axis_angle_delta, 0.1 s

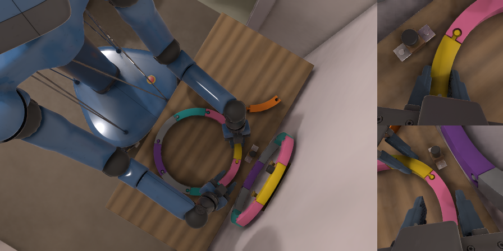R 648 -25 87, 13 68 -72, 98 -18 0, 47. L 602 109 24, 40 -29 -87, -67 -74 -6, 28. Base. Camera 461 -7 1462, -3 4 -100, 79 61 0

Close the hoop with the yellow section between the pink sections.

right position: 0.5 0.4 -0.4; rotation: -0.33 -0.83 0.46 3.3
left position: 0.0 -0.1 -1.4; rotation: 0.56 0.83 0.00 1.6; gripper: 0.0
base: 0.0 0.0 0.0
